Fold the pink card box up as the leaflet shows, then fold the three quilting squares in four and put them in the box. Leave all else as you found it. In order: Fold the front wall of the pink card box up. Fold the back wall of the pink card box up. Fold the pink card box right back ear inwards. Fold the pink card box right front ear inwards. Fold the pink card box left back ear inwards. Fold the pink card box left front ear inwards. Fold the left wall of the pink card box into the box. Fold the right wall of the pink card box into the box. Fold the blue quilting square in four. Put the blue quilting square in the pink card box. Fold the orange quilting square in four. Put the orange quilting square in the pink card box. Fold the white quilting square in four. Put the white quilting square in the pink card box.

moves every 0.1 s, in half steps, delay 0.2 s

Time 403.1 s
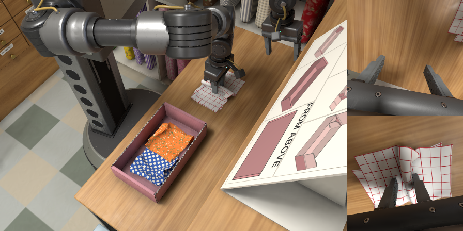C556 R521722425500600500442500419031e498617380 L573697435517598488421521557080e547608499

hold
hold
R500506500500500500494
hold
hold
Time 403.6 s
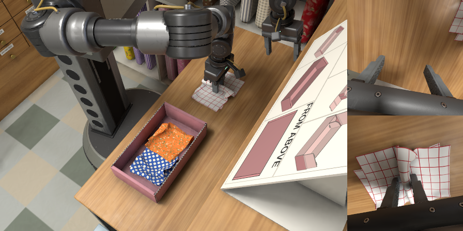C556 R521722425500600500442500419019e498617380 L573697435517598488421521557080e547608499

hold
R500506500500500500492
hold
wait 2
R500506500500500500495
hold
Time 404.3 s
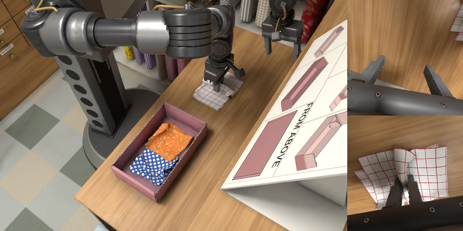C556 R521722425500600500442500419013e498617380 L573697435517598488421521557080e547608499

hold
hold
hold
hold
R498506500
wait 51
R500500498
R500492498
R500484500500500502495
R498478500e496476501
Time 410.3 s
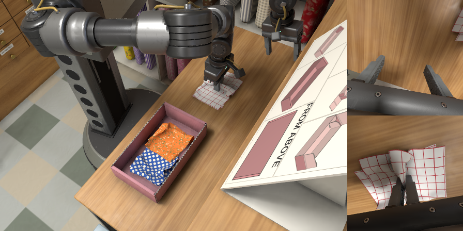C556 R521721425500600500442500419006e498617380 L573697435517598488421521557080e547608499

R498474502
R500472500
R500472500
R500470498
R500470500
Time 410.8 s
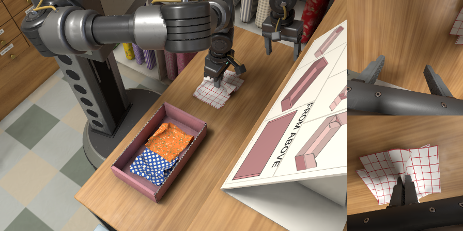C556 R521716425500600500442500419003e497611380 L573697435517598488421521557080e547608499

R500470500
R500472500
R500474500
R500476500
R500478500
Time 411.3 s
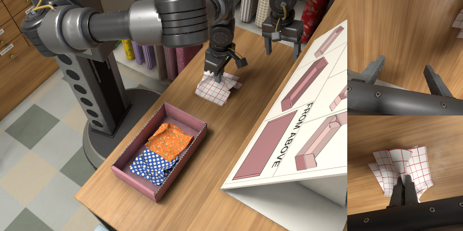C556 R521708425500600500442500419003e495606380 L573697435517598488421521557080e547608499

R498482500
R500486500
R500492500
hold
hold
